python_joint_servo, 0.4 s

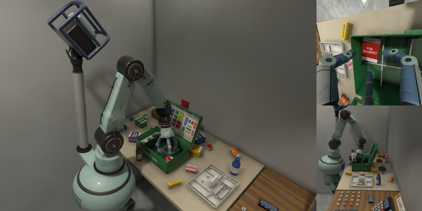R joints 7 11 135 -36 42 -35, 266 -136 104, -20 -38 -90, 48 76 -43, 73, tips 0 -45 147, 39 22 146, -38 22 147. Torso joints 277. Base. Camera -363 -782 962, 56 65 -51, 75 -66 -1
arm.servo_j([0.124, 0.196, 2.354, -0.620, 0.726, -0.612])
arm.gripper.move(0.073)
arm.move_thumb(0.000, -0.045, 0.147)
arm.move_index(0.039, 0.022, 0.146)
arm.move_middle(-0.038, 0.022, 0.147)
torso.move(0.277)
base.move(0.000, 0.000, 0.000)

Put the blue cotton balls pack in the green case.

arm.servo_j([0.123, 0.079, 2.323, -0.538, 0.853, -0.726])
arm.move_index(0.039, 0.022, 0.147)
